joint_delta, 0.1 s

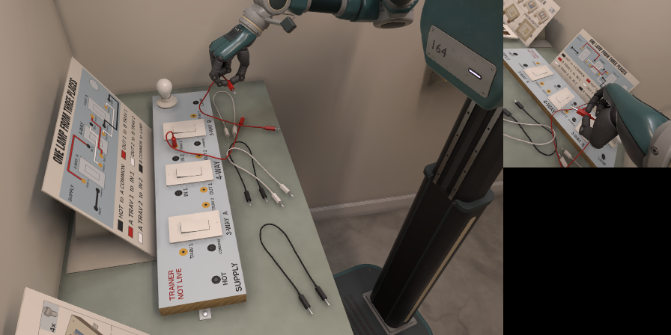R joints -40 35 41 127 66 -58 -14, 339 -375 215, 15 9 -98, 98 13 17, 0, tips 18 35 106, 19 55 108, 7 45 63, -10 43 56, -22 42 51. Torso joints 898. Base. Camera 609 394 787, -28 -63 -72, -92 39 1

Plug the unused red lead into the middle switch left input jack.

R575517376496378555487499t501510495i502490494m500500500r500499500l500500500
